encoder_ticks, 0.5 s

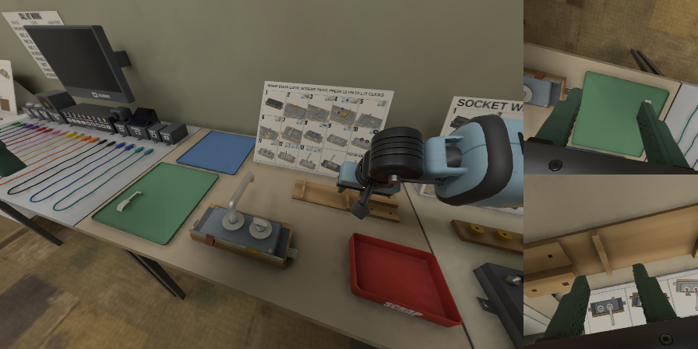R joints 135 53 -102 121 -114 84 -90, 541 -266 78, 46 -17 -87, 35 94 1, 45. L joints 159 58 -86 108 -58 115 -141, 402 299 305, 1 0 -100, 34 94 0, 56. Torso joints 330. Base. Camera 223 -4 419, 76 -4 -65, -5 -100 0
3582,2653,889,3423,749,3001,1030,45,3861,2704,1067,3280,1386,3357,443,56,330,0,0,2048

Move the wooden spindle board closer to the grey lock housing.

3569,2664,882,3436,730,2993,1037,45,3861,2704,1067,3280,1386,3357,443,56,330,0,0,2048
